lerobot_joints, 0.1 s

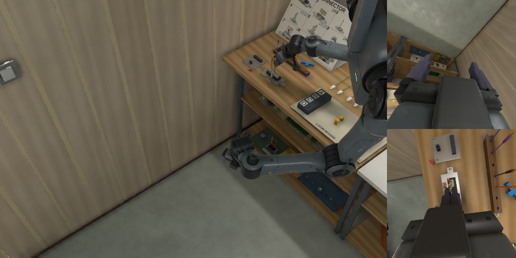R joints -26 5 35 101 -13 -52 34, 280 -556 102, 34 -37 -87, -74 -67 0, 5. L joints 6 -8 7 85 -69 -81 128, 446 102 136, 10 -28 -95, 90 -39 21, 94. Torso joints 619. Base. Camera 424 1053 1496, 12 -63 -76, -99 -12 -6
{"right_j1.pos": -26.2, "right_j2.pos": 4.5, "right_j3.pos": 35.2, "right_j4.pos": 101.2, "right_j5.pos": -12.8, "right_j6.pos": -52.1, "right_j7.pos": 33.5, "right_grip.pos": 5, "left_j1.pos": 6.3, "left_j2.pos": -8.0, "left_j3.pos": 7.2, "left_j4.pos": 85.4, "left_j5.pos": -69.4, "left_j6.pos": -81.1, "left_j7.pos": 127.7, "left_grip.pos": 100, "t1.pos": 618.5, "forward.pos": 0.0, "left.pos": 0.0, "turn_left.pos": 0.0}

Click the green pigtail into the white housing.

{"right_j1.pos": -26.0, "right_j2.pos": 4.6, "right_j3.pos": 35.0, "right_j4.pos": 100.7, "right_j5.pos": -12.5, "right_j6.pos": -52.0, "right_j7.pos": 33.4, "right_grip.pos": 0, "left_j1.pos": 6.3, "left_j2.pos": -8.0, "left_j3.pos": 7.2, "left_j4.pos": 85.4, "left_j5.pos": -69.4, "left_j6.pos": -81.1, "left_j7.pos": 127.7, "left_grip.pos": 100, "t1.pos": 618.6, "forward.pos": -0.1, "left.pos": 0.0, "turn_left.pos": 0.0}
